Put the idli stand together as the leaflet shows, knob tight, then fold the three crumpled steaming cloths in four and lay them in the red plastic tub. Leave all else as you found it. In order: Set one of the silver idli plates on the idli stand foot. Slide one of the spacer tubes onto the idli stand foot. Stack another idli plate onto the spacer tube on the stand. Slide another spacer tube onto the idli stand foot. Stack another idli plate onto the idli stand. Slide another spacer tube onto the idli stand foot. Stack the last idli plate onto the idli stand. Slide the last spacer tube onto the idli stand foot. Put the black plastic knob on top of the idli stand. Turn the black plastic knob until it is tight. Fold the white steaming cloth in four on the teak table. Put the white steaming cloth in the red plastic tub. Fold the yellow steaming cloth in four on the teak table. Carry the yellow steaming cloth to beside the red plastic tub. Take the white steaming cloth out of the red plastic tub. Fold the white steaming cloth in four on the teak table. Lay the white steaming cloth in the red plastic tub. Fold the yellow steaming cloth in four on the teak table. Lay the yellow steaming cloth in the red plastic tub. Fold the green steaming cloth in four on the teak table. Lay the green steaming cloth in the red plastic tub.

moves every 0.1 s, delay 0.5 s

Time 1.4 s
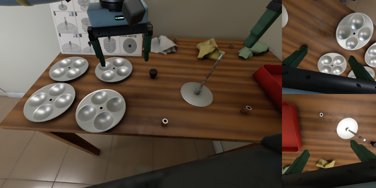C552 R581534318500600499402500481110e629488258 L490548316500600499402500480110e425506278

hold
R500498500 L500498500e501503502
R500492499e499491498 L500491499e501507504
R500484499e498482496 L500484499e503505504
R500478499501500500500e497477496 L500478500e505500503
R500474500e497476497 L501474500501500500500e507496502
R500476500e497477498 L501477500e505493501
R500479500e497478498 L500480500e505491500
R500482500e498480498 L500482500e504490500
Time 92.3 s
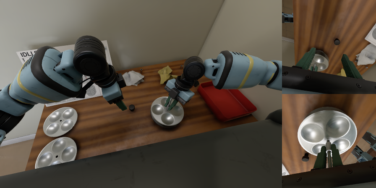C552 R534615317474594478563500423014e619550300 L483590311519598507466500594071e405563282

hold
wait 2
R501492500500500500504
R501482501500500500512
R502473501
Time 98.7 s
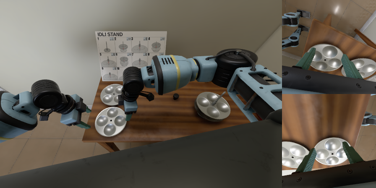C552 R483620313480598495522500402071e571554318 L441620303521598505478500597071e374571248

R500517500501500500500 L500518500
R500519500 L500519500
R500519500 L500519501
R500519500 L500520500
R499518500 L501518500
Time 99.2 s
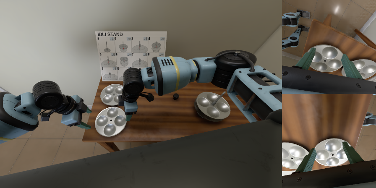C552 R483622313480598495522500402071e571555318 L441622303520598505478500597071e375573247

R499515500 L501514500500501501500
R500509500 L501509500
R500504500 L501504500
hold
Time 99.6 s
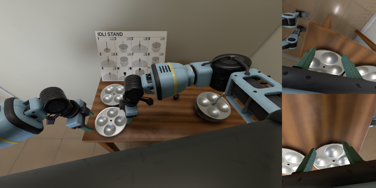C552 R483630313480598496522500402071e570560317 L441631303520598504478500597071e376576246

hold
R499500500 L501500501
R498500499 L502501501
R497500499 L503500501
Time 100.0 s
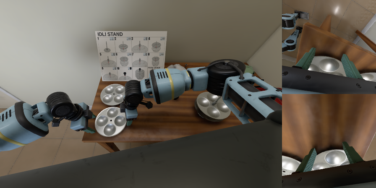C552 R483636313480598496522500402071e569562316 L441636303520598504479500598071e377578246

R497500499 L503500500500499499500
R496500499 L503500501
R496500499 L504500501
R495500498 L506500501
R493500498 L507500502501500499500
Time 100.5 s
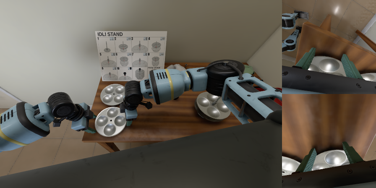C552 R482636313480598496522500402071e568562316 L442636304520598504479500598071e377578246

L508500502
R492500498499500502497 L509500502
R492500497499500502497
hold
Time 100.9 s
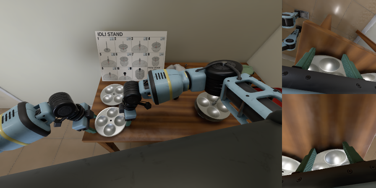C552 R482636313481598496522500402072e567563316 L442636304520598504478500597071e378578247

hold
hold
hold
R492494497 L509494502e500497503
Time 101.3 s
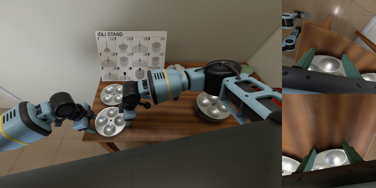C552 R481636313482598496522500402072e567563317 L442636304518598504477500597071e378578247

R492488497 L509488501
R492480498 L508482501
R492477497e501488503 L509478501
R493475497e501486503 L509475502
R492474497e502487503 L509475502501501497500
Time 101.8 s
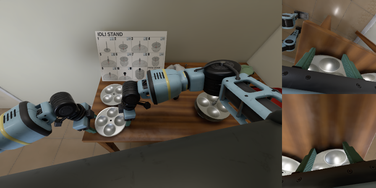C552 R482636313482598496522500402072e567562317 L442636304518598504478500597071e378578248

R492474496499501504500 L508475502
R493473496 L509474501501501497500
R493473496499501503500 L509473502501501497500
R494474497 L510474502
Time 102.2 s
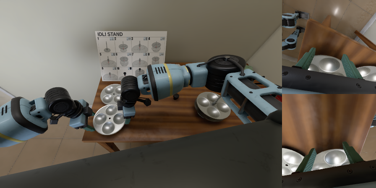C552 R482627313483598496522500402072e567557318 L442627304518598504478500597071e377574249

R494473497499501503500 L510474502501502497500
R494473497 L510474502
R494474497499501503500 L510475502
R495474497499502503500e502486501 L511475502501502496500
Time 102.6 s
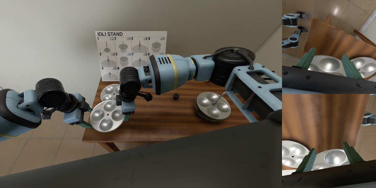C552 R482616312482598497520500402072e569551319 L442616304518598504479500598071e376570251

R495474497 L511475502
R495474498499501504500 L511475502501501497500
R495474497499501504500 L512475502500502497500
R496474498 L512475503
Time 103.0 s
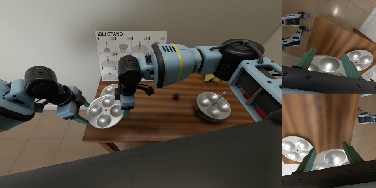C552 R483606312482598497519500402072e570546319 L443606305518598504481500598071e376566254

R495476498500501503500 L512477502
R495479497500501503500 L511480502501501497500
R494483498 L510484502
R494488498499501504500 L510489501
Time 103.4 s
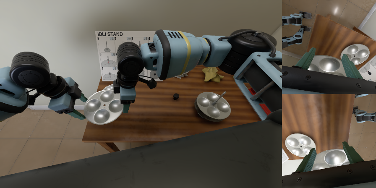C552 R484595312482598497517500401071e572540319 L444595305518598503483500598071e377562257

R493493498 L509494501e501496503
hold
hold
R492498498 B500499499
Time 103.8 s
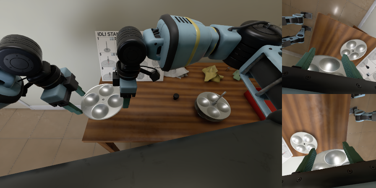C552 R485587312482598498515500401071e573536319 L445587306518598503484500599071e378559260

B501496496
R493498498 L509499501 B501490489
B502483481
B503477474
